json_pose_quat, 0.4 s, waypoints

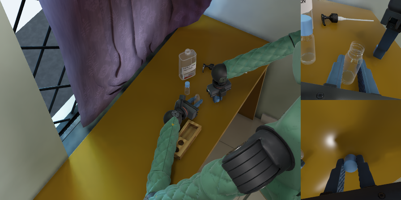R 638 -175 27, 0 0 -100, -19 -98 0, 22. L 690 -90 33, 23 -92 -31, -97 -24 0, 24. Base. Camera -254 763 1860, 49 -30 -82, -58 -81 -5
{"right": {"position": [0.638, -0.175, 0.027], "rotation": [0.000, -0.995, 0.095, 0.000], "gripper": 0.022}, "left": {"position": [0.690, -0.090, 0.033], "rotation": [0.363, 0.637, -0.500, 0.462], "gripper": 0.024}, "base": [0.000, 0.000, 0.000]}

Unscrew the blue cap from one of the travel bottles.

{"right": {"position": [0.637, -0.176, 0.015], "rotation": [0.000, -0.995, 0.101, 0.000], "gripper": 0.000}, "left": {"position": [0.690, -0.090, 0.032], "rotation": [0.361, 0.637, -0.500, 0.462], "gripper": 0.000}}
